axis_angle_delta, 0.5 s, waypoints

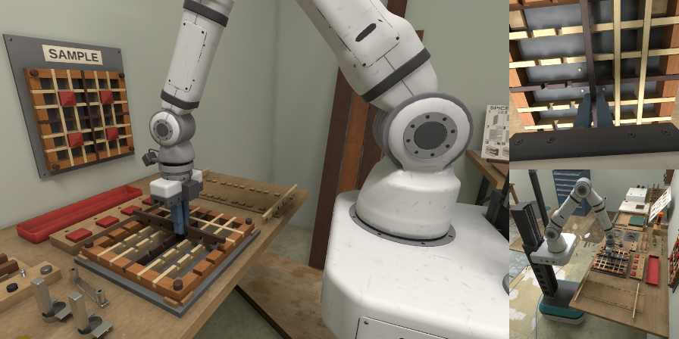R 489 40 53, 0 0 -100, -14 -99 0, 7. Base. Camera 163 481 361, 31 -90 -31, -94 -33 1

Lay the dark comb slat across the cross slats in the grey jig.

position: 0.1 0.0 -0.6; rotation: -0.34 0.78 -0.52 0.2; gripper: 0.0
base: 0.0 0.0 0.0
